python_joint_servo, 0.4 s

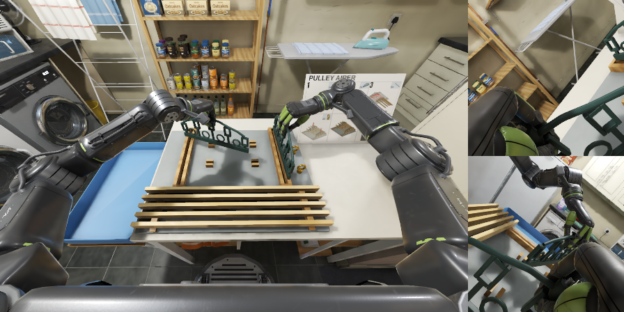R joints 74 35 -63 46 132 -94 -87, 552 -187 155, -10 44 -89, -15 88 45, 0, tips 15 43 123, 20 51 124, 4 49 124, -12 48 122, -28 48 108. L joints 66 39 -61 103 48 -59 33, 582 86 166, 25 -16 -96, -84 45 -29, 0, tips 15 -42 123, 21 -50 125, 4 -52 123, -12 -48 122, -28 -51 109. Torso joints 401. Base. Head 0 50. Camera 104 0 545, 64 0 -77, 0 -100 0
right.servo_j([1.298, 0.605, -1.106, 0.810, 2.309, -1.637, -1.516])
right.gripper.move(0.000)
right.move_thumb(0.015, 0.043, 0.123)
right.move_index(0.020, 0.051, 0.124)
right.move_middle(0.004, 0.049, 0.124)
right.move_ring(-0.012, 0.048, 0.122)
right.move_little(-0.028, 0.048, 0.108)
left.servo_j([1.158, 0.679, -1.065, 1.805, 0.842, -1.028, 0.578])
left.gripper.move(0.000)
left.move_thumb(0.015, -0.042, 0.123)
left.move_index(0.021, -0.050, 0.125)
left.move_middle(0.004, -0.052, 0.123)
left.move_ring(-0.012, -0.048, 0.122)
left.move_little(-0.028, -0.051, 0.109)
torso.move(0.401)
base.move(0.000, 0.000, 0.000)
head.move(0.000, 0.870)

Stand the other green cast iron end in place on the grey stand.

right.servo_j([1.304, 0.606, -1.107, 0.810, 2.310, -1.640, -1.510])
right.move_thumb(0.012, 0.055, 0.119)
right.move_index(0.020, 0.045, 0.121)
right.move_middle(0.005, 0.046, 0.122)
right.move_little(-0.027, 0.048, 0.108)
left.servo_j([1.125, 0.874, -0.978, 1.621, 1.688, -0.906, -0.420])
left.move_thumb(0.017, -0.057, 0.117)
left.move_index(0.020, -0.039, 0.121)
left.move_middle(0.004, -0.051, 0.123)
left.move_little(-0.028, -0.050, 0.108)
